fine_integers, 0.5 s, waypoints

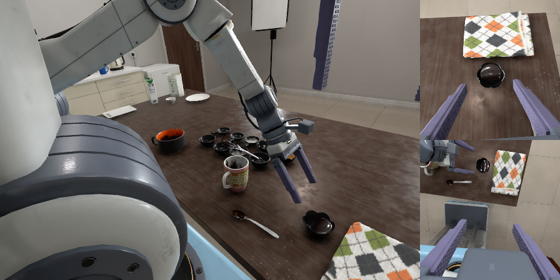R 547 -267 428, 0 0 -100, 0 -100 0, 80. L 702 -170 119, 2 -53 -85, -100 -2 0, 80. Camera 281 -311 492, 58 66 -47, 71 -69 -10
54726,-26712,42778,-31414,-13,7,8000,70183,-16995,11896,19250,-18871,5621,7978

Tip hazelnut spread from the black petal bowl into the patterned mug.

54730,-26715,42793,-31421,-16,-2,8000,70173,-16693,12535,19239,-18874,5564,7978
